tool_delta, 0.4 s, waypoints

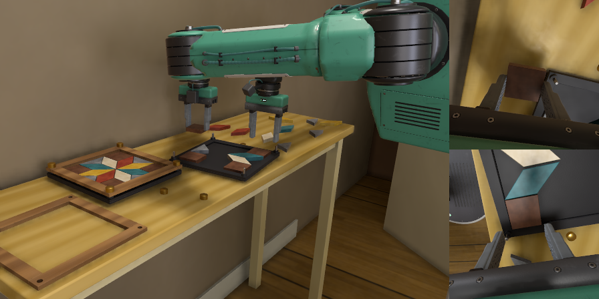R 127 354 1165, 0 100 0, -88 0 48, 61. L -69 363 1280, 0 100 0, 91 0 -42, 53. Base. Camera 1280, 1 33 95, 100 -4 0

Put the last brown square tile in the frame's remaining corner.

R340472498500500505500 L476562483500500505490 B500500500
